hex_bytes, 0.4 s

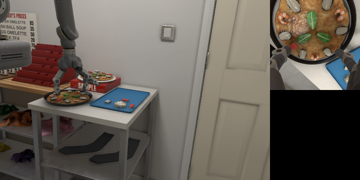R -300 310 1035, 5 100 4, 81 -6 58, 113, tips 0 -73 176, 30 121 160, 0 63 178, -30 124 157. Base. Camera 379, 2 27 96, 100 -6 0

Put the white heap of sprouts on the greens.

4F9B3C82F84580C73D7258008877FC8008008008007647FF800800800800800800
